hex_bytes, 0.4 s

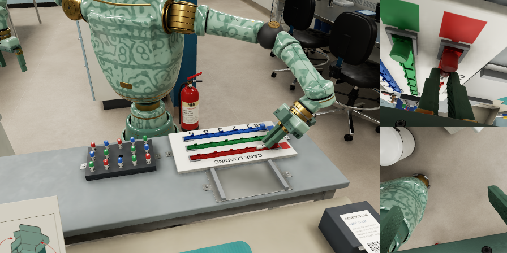R -734 492 1138, 0 100 0, -92 0 40, 110. L 245 570 727, -64 75 -14, 21 0 -98, 11. Base. Camera 1457, 0 57 82, 100 0 0

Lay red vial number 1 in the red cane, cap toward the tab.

80080080080080080000081F80A8117FB7F7802CA2800800800
